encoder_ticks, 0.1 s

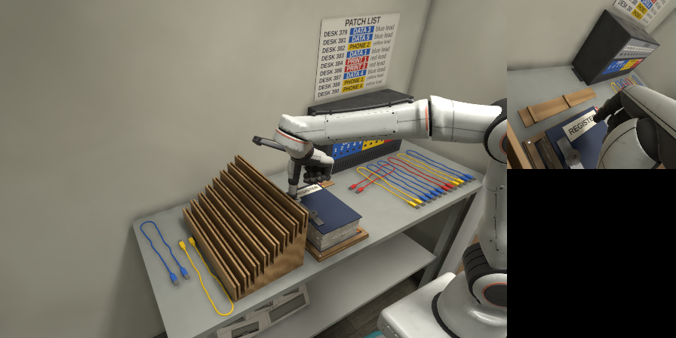R joints -40 9 97 -67 100 76, 523 220 143, -1 0 -100, 51 -86 0, 82, tips 22 -2 177, 21 140 178, 9 62 106, -14 57 93, -30 55 84. Torso joints 345. Base. Camera -99 696 705, 76 -37 -53, -45 -89 -1
1588,2145,3154,1282,3190,2913,82,22,-2,177,21,140,178,9,62,106,-14,57,93,-30,55,84,345,0,0,2048

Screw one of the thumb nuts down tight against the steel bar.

1575,2160,3138,1279,3202,2917,70,22,6,177,21,129,178,9,62,106,-14,57,93,-29,55,84,345,0,0,2048
